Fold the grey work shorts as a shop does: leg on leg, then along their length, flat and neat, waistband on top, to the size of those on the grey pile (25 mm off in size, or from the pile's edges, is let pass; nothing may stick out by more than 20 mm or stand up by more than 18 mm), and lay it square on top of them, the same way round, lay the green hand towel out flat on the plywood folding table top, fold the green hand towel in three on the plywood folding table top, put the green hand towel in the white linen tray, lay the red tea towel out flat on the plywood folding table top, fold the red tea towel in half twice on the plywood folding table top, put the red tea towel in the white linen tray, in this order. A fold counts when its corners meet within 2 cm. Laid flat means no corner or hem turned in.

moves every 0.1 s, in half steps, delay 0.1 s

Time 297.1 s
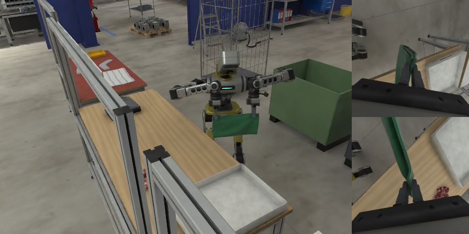C530 R558735635501595470502470405010e493706674 L618735636501595470504470405007e680686689

B487499565
B488499560
B489499556
R498500500 L498500500 B489500551
B490500547
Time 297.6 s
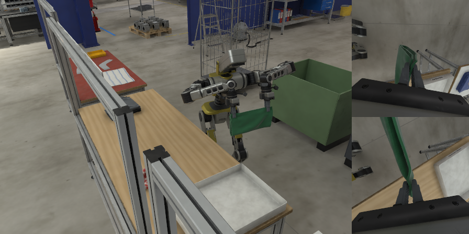C530 R586735639508595471525470408010e513706662 L643735654508595471526470408007e691686721

R498498499500500500500 B492500542
B493500536
B494500530
L500500500 B495500525
B496500519
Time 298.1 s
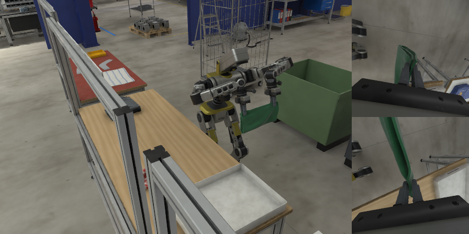C530 R602735645512595472539470413010e527706656 L657735669512595472540470414007e694686742

R498502499 B497500513
L498500499 B499500507
R498500499
hold
L500500500500500500500
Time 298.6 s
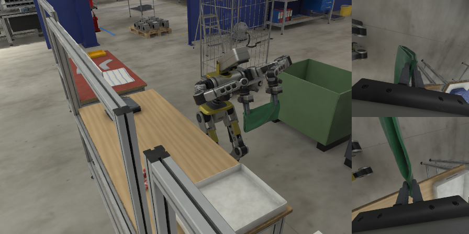C530 R607735647514595473543470415010e531706655 L660735674514595473544470415007e694686748

hold
hold
hold
hold
hold
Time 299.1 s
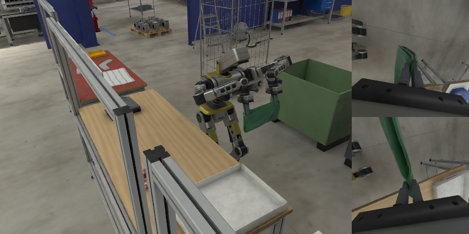C530 R607735647514595473543470415010e531706655 L660735673514595473544470415007e694686747

hold
hold
hold
B501500500
B506500500
